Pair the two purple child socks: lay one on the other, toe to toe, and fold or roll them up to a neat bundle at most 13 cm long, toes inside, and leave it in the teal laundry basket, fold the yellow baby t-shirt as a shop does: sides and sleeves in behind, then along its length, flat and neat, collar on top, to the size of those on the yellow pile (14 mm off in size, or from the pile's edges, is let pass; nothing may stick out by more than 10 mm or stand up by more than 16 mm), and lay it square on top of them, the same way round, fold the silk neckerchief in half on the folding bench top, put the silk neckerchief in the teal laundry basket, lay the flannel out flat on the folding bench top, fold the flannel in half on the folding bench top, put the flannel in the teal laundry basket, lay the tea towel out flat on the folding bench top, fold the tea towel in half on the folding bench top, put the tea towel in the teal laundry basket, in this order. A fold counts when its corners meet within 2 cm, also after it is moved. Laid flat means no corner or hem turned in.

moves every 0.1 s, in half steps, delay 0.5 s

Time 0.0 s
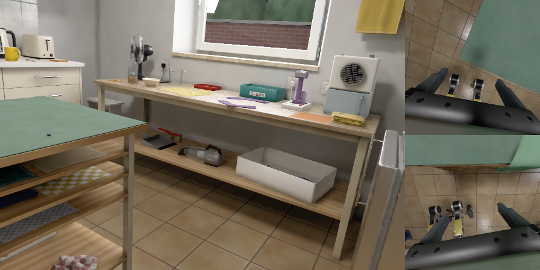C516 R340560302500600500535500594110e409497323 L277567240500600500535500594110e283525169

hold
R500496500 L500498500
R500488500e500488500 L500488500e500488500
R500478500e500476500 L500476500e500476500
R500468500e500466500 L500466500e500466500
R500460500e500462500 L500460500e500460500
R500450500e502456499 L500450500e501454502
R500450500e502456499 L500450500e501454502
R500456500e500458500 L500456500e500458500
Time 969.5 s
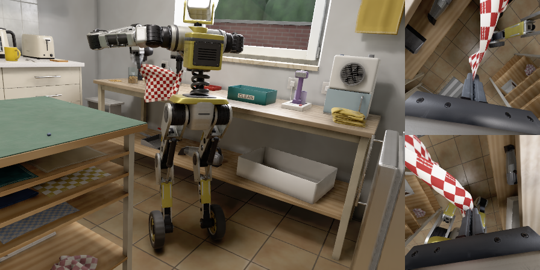C516 R470541706500600500559500581003e527496751 L411538713510599499493500400002e367503656

B523499428
L501500502 B523498429
B521498433
B519499441
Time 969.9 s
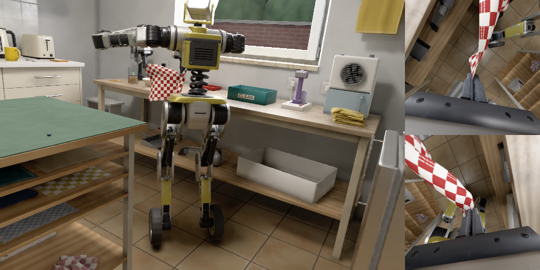C516 R477541716500600500570500572003e541496752 L419538730510599498479500402002e369503684

L499500498 B515500451
B511500464
B506499479
L497498497
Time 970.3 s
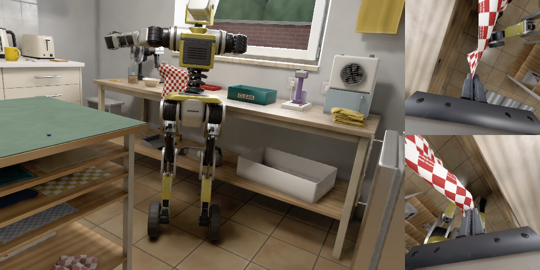C516 R489541728500600500584500555003e560496750 L437538755510599496458500409002e377503720

hold
R497498500
hold
hold
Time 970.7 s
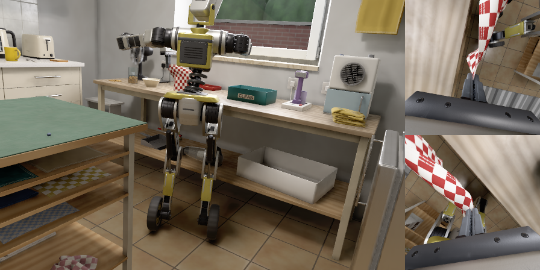C516 R499541734500600500590500543003e569496747 L450538768509599494446500416002e384503738

hold
hold
hold
hold
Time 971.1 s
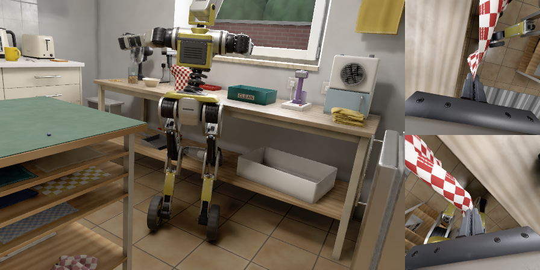C516 R499541734500600500590500543003e569496747 L450538768509599495446500416002e384503737

hold
hold
hold
hold
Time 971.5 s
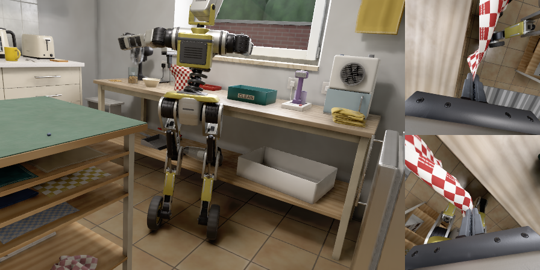C516 R499541734500600500590500543003e569496747 L450538768509599495446500416002e384503738

hold
hold
hold
hold
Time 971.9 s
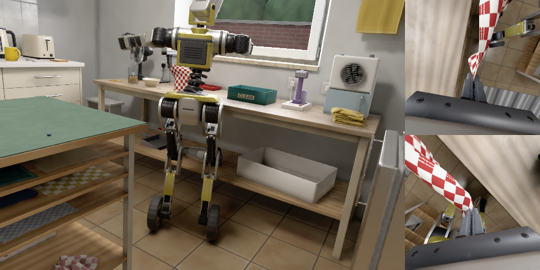C516 R499541734500600500590500543003e569496747 L450538768509599495446500416002e384503738

hold
hold
hold
hold
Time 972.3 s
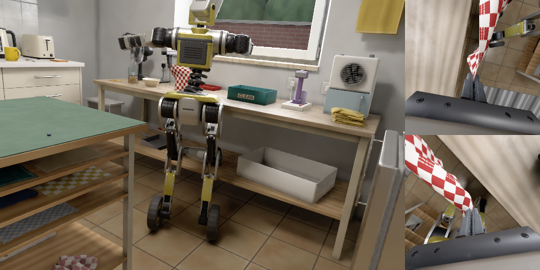C516 R499541734500600500590500543003e569496747 L450538768509599495446500416002e384503738

hold
hold
hold
hold
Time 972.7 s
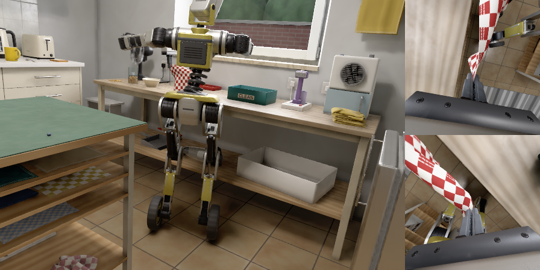C516 R499541734500600500590500543003e569496747 L450538768509599495446500416002e384503738

hold
hold
R498504501501496504500 L498504501
R497508503504490507500 L498508501
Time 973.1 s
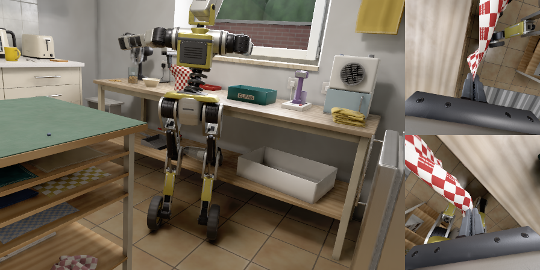C516 R499541734500600500590500543003e569496747 L450538768509599495446500416002e384503738

R498512504505484512500 L497512503497500500500
R498514504507482515500 L495514504496500501500
R497518505510480518500 L497518505
R497520505511476519500 L497520505498500501500
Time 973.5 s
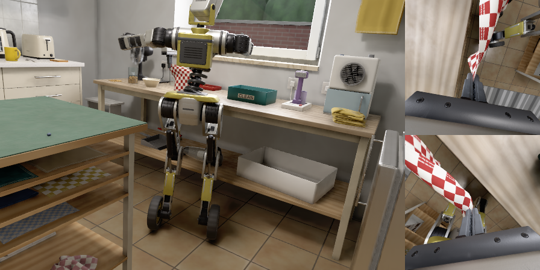C516 R499541734499600500590500543003e570497747 L450538768509599495446500416002e384503738

R497520505514476520500 L497520505497500500500
R495520507514476520500 L494520505496500501500
R495520507514476520500 L494520505496502501500
R495520507516476518500 L497520505496502501500
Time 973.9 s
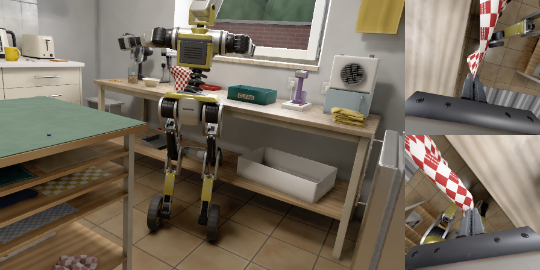C516 R498543735490599504584506554003e575500745 L449541769509599493446498416002e384504737

R497520505517476517500 L497520505
R497520505517476517500 L494520505497500500500
R495518507517478517500 L494520505497500500500
R497518505517480514500 L495518504496500501500
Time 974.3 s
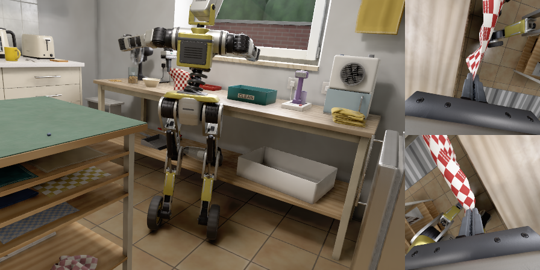C516 R497548737474596511572512569003e583506741 L448545770508599490446496416002e384505737

R497516505516484513500 L497514503
R498514504512488511500 L497512503498500501500
R498508501508492506500 L498508504
R498504501505494503500 L500504503
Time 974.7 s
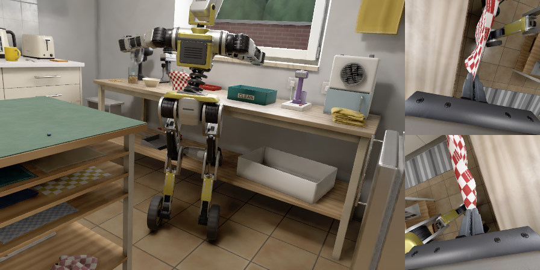C516 R496552738459590517557511582003e591511735 L447550771508599488446494416002e384507737

L498502501
R500502500501500502500
hold
hold
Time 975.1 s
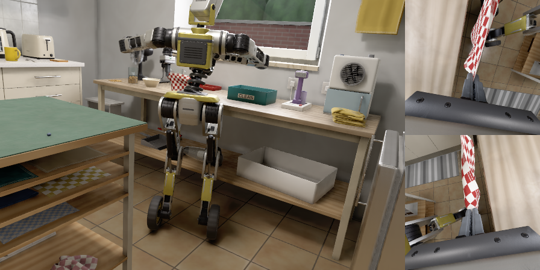C516 R496555739449584521547506588003e596514731 L447553772507599486446492416002e385508737

hold
hold
hold
hold
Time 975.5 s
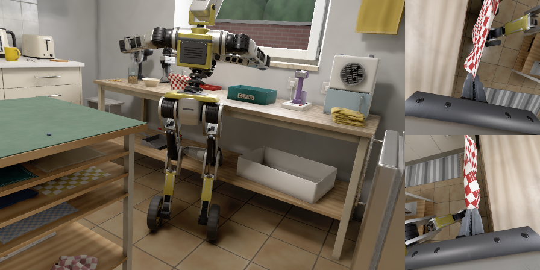C516 R495556739448582522545505589003e596515730 L447553772507599486446492416002e385508737

hold
hold
hold
hold
hold
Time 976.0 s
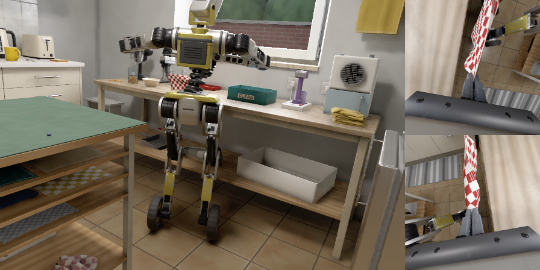C516 R495556739448582522545505589003e596515730 L447553772507599486446492416002e385508737

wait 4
R500502500 L500502500
R500514500e501508502 L500514500e500512500
R500530500e501526502 L500530500e501530502
R500542500e500540500 L500542500497500500500e500542500
R500546500e500544497 L500546500e500542500
R500542500e502540499 L500542500500500500500e500538500
R502532499e501534502 L500532500e498536501
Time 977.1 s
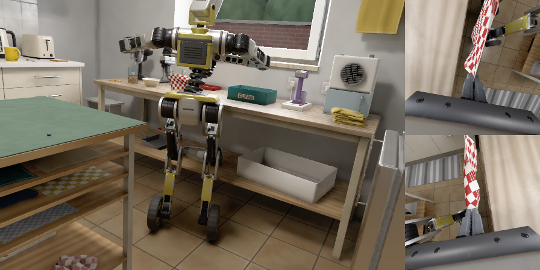C516 R495556739448582522545505589003e596516730 L447554772507599486446492416002e385509737

Re500518503 Le498522501
hold
hold
R500502500
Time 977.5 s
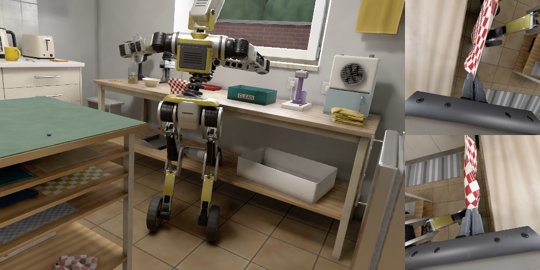C516 R495565739448582522545505589003e596525730 L446563772507599485446491416002e385517737

hold
hold
hold
hold
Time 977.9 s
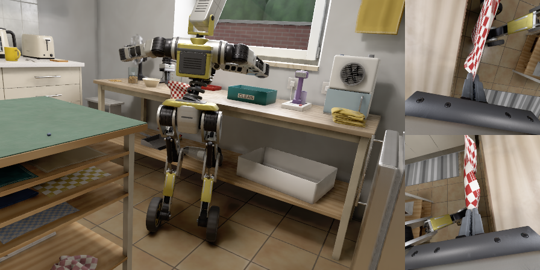C516 R495568739448582522545505589003e596527730 L447565772507599485446492416002e385520737

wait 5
R504500507499500498500 L502500506
R509498513499502498500 L508500512498500501500
R511498519496504498500 L513500518497500503500
R514498522495506497500 L515500524
R515498527496508495500 L516502528497502503500
R518500527496508495500 L517502530496502501500
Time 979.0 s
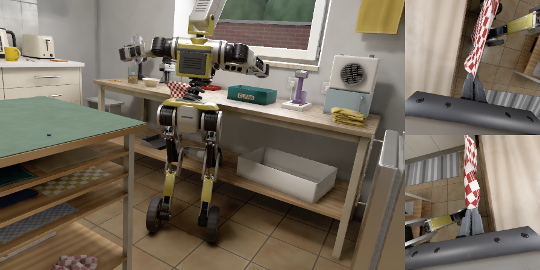C516 R495568739448582522545505589003e596527730 L447566772507599485446491416002e385520738

R519500529493508495500 L519500529496500501500
R518500527493510495500 L519500529497500503500
R518500527493510495500 L517502530498500504500
R518502527493512495500 L516504528497500503500e530494527
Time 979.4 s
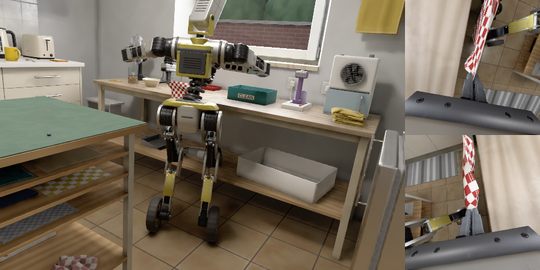C516 R498568744450584521548507587003e598525730 L449566776506598484446489416002e390522743

R516504528492512494500 L516506528495502504500e528482526
R516506528492514494500 L517506530497502505500
R519506529490514495500 L519508531497500505500
R519506529489516493500 L520508530498500504500
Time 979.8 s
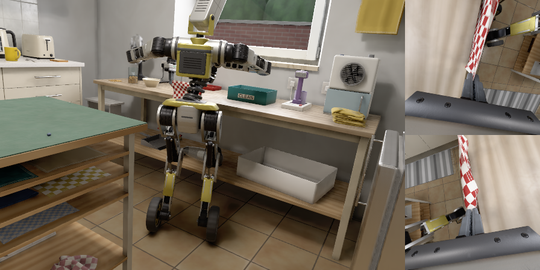C516 R502568750455587521555509583003e599523730 L453566783504598481446486417002e397523749

R519508529491516492500 L517508530500500506500
R516508528491514492500 L516510528
R518508527491512492500 L517510530
R518508527489512491500 L517510530501500502500
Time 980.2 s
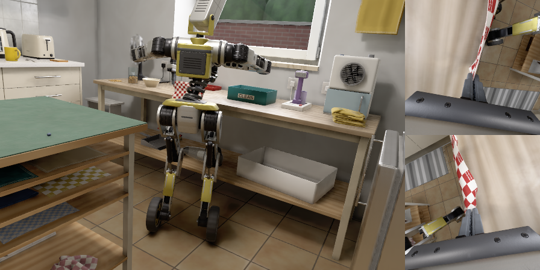C516 R506569756460590520563511577003e598522730 L457567789501597478446481418002e404521754

R518510527489514491500 L517510530
R518510527488514489500 L518510527503500503500
R516510525488512489500 L518512527
R516508525490512488500 L516512528
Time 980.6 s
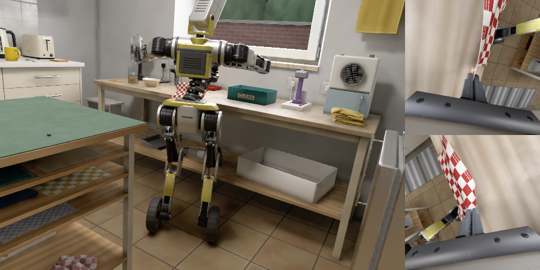C516 R509570762467593517571513569003e597521732 L461569795498597477447479418002e412521758

R516510525491510489500 L516512528501502502500
R516510525491510489500 L516512528
R516510525492510491500e482490513 L518510527501500502500
R518510524492510491500 L516510525501500502500
